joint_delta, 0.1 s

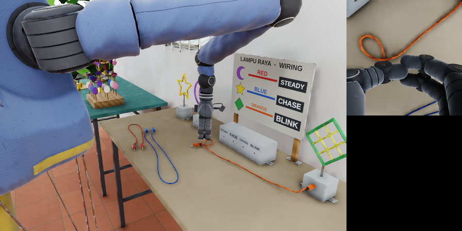R joints 101 34 -122 107 -69 7 -52, 682 -215 56, -13 -7 -99, -83 -53 14, 0, tips 0 -6 156, 15 4 158, -15 4 158. Torso joints 704. Base. Camera -218 -817 562, 71 62 -34, 65 -76 -2

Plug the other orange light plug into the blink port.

R505494499513515475420501t500490501i500511501m500511501 B500500500
